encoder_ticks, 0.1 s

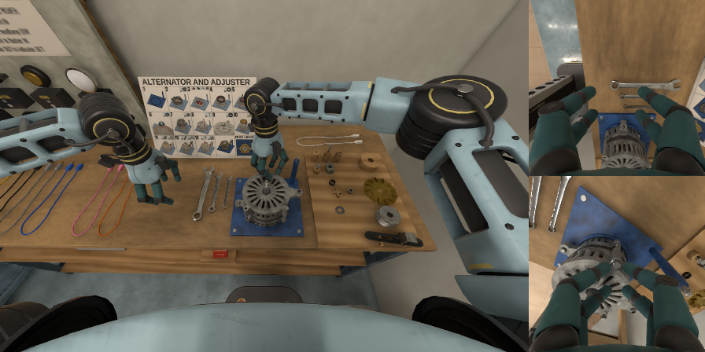R joints 98 10 -106 77 -73 86 -59, 466 -16 133, -15 -9 -98, 55 -84 0, 15, tips 19 -15 131, 19 16 131, -19 15 131, -19 -15 131. L joints 108 73 -108 128 -86 86 54, 379 260 164, 1 0 -100, 100 0 1, 55, tips 19 35 132, 19 -36 131, -19 -35 131, -19 35 131. Torso joints 740. Base. Head 0 54. Camera 127 2 577, 58 0 -81, 0 -100 0
3169,2159,844,2923,1216,3031,1374,15,19,-15,131,19,16,131,-19,15,131,-19,-15,131,3280,2874,824,3505,1067,3030,2666,55,19,35,132,19,-36,131,-19,-35,131,-19,35,131,740,0,0,2048,2049,2667

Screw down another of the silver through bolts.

3169,2154,848,2944,1148,3045,1022,15,19,-15,131,19,15,131,-19,15,131,-19,-14,131,3280,2874,824,3505,1067,3030,2666,55,19,36,131,19,-35,131,-19,-35,131,-19,34,131,740,0,0,2048,2048,2667
